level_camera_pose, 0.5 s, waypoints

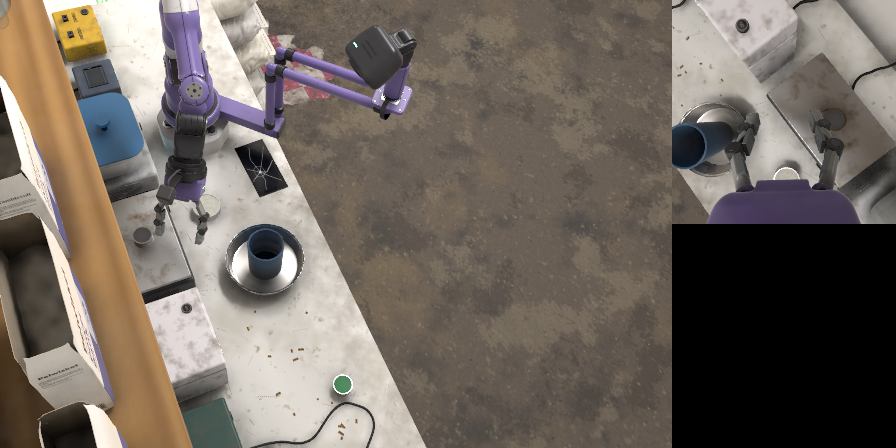R -171 1095 593, -11 82 -56, -98 0 19, 60. Camera 1225, 9 86 50, 100 -10 0
R457774398489582444402500519060

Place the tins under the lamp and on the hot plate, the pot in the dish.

R497776372512568428401503486060
